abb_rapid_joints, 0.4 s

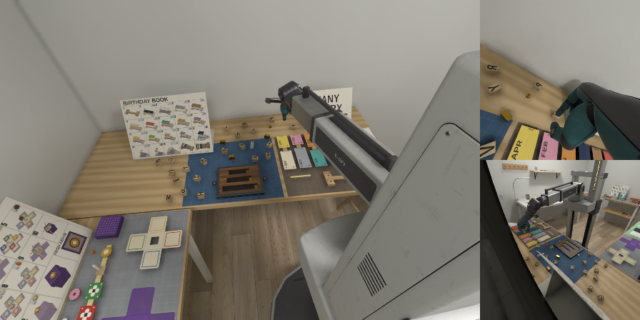R joints -7 85 137 -21 -54 36, 767 47 139, -1 0 -100, 93 -37 -1, 1, tips 16 33 119, 17 62 122, 7 36 84, -9 31 76, -18 32 68. Torso joints 692. Base. Camera -142 369 848, 69 -6 -72, -17 -98 -8
MoveAbsJ [-6.9,85.2,137.0,-20.8,-54.1,36.1], vmax, fine, tool0;
g_MoveTo 0.9;
Set_thumb [16.3,33.0,118.9];
Set_index [16.7,62.3,121.6];
Set_middle [6.5,35.6,84.1];
Set_ring [-8.6,31.0,76.4];
Set_little [-17.7,31.7,68.3];
Set_torso [692.0];
Set_base [0.0,0.0,0.0];

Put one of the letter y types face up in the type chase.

MoveAbsJ [-14.4,82.1,216.7,-27.8,-55.8,50.9], vmax, fine, tool0;
g_MoveTo 20.3;
Set_thumb [14.7,19.9,122.5];
Set_index [15.6,74.7,122.7];
Set_middle [5.8,36.2,86.4];
Set_ring [-8.6,31.0,78.4];
Set_little [-17.8,32.3,71.0];
Set_base [0.1,-0.1,0.0];
